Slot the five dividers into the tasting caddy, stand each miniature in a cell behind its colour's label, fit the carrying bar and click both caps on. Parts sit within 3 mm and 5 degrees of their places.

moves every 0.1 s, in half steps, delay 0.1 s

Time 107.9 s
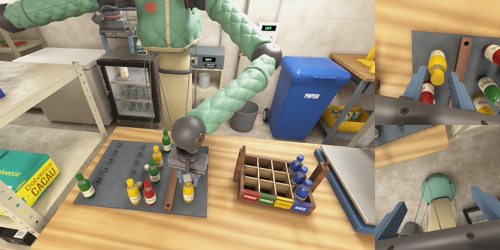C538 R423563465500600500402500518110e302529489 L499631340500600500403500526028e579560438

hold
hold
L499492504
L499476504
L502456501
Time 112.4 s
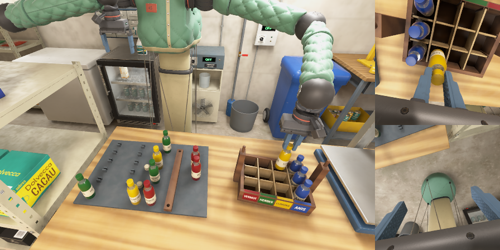C538 R423563465500600500402500518110e301530489 L590622365500600500403500526020e636541481

L499546502e481520480
L499524504
L499508504
hold
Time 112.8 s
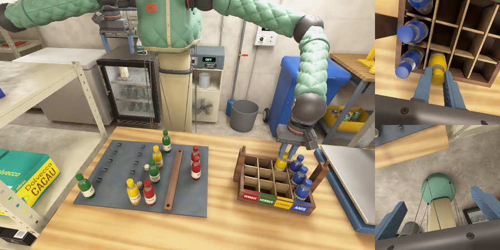C538 R423563465500600500402500518110e301530489 L589629365500600500403500526020e635543480

hold
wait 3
L498496500
hold
hold
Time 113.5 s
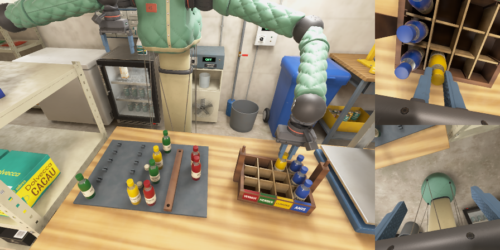C538 R423563465500600500402500518110e301530489 L589629365500600500403500526020e635543480

hold
L499496502500500500522
hold
hold
hold
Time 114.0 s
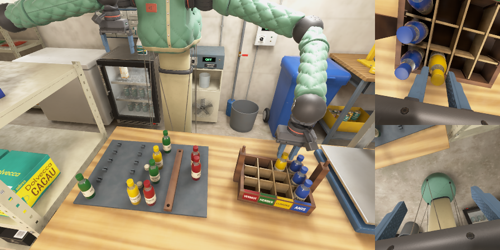C538 R423563465500600500402500518110e301530489 L589629365500600500403500526040e635543480

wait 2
L499486502
L499468502
L489442505
L473418506
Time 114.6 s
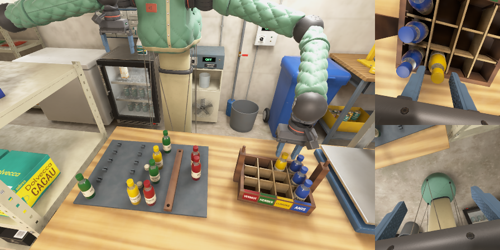C538 R423563465500600500402500518110e301530489 L589627365500600500403500526042e635542480

L448414508
L422428510
L404446511
L394460511e467508456
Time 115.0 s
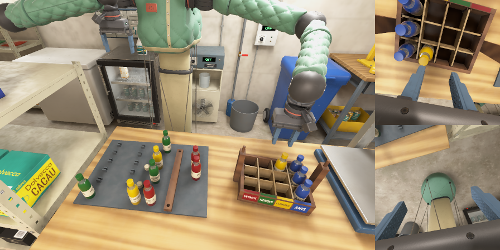C538 R423562465500600500402500518110e301530489 L576609366500600500403500526042e634539478

L392474513e462510452
L388480512
L388488514
L388494514
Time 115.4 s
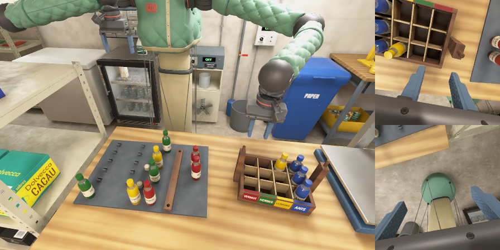C538 R423563465500600500402500518110e301530489 L553605368500600500403500526042e627541469

L390500514
L390506514e442526446
L391512516e438528447
L390516514e434532448
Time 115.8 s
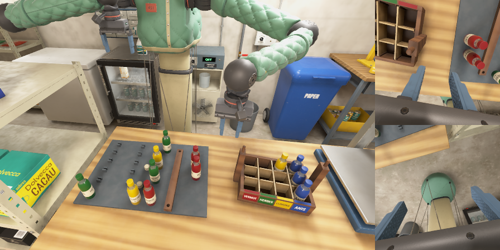C538 R423563465500600500402500518110e302530489 L532606370500600500403500526042e620545462

L390522514e430534449
L392524513
L392526513
L392524513
